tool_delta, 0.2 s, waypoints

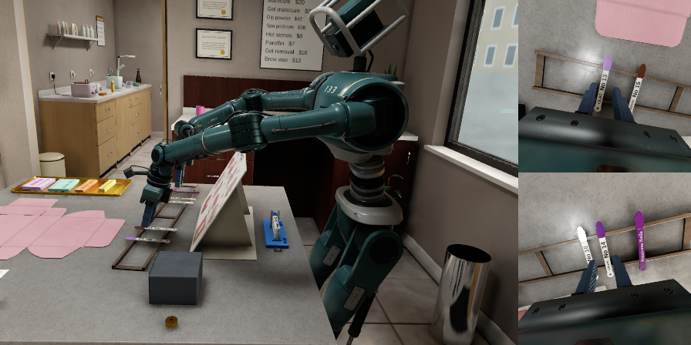R -284 468 1438, -10 100 1, 5 -1 100, 29. L -304 470 1071, -27 96 2, 5 -1 100, 28. Base. Camera 547, 1 28 96, 100 -5 0

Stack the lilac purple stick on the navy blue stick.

R500500500500501501500 L492500527501500501500 B500500500
